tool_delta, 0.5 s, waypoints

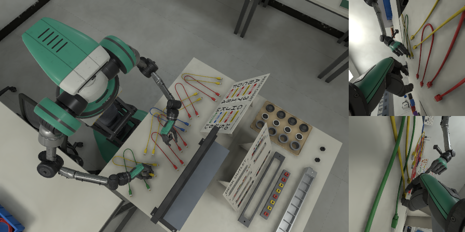R -140 1297 142, 77 59 -25, 31 0 95, 7, tips 15 31 124, 15 63 125, 6 44 74, -10 40 66, -21 39 60. L -15 1231 312, 43 58 -70, 86 -1 52, 15, tips 15 -26 124, 15 -68 125, 7 -44 74, -10 -40 66, -22 -39 59. Base. Camera 1310, 0 93 36, 100 0 0

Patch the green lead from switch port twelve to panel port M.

R500500500500500500493t501508498i501490497m500500499r500500500l500500499 L500500500500500500499i500500500m500500500r500500499l500500500 B500500500
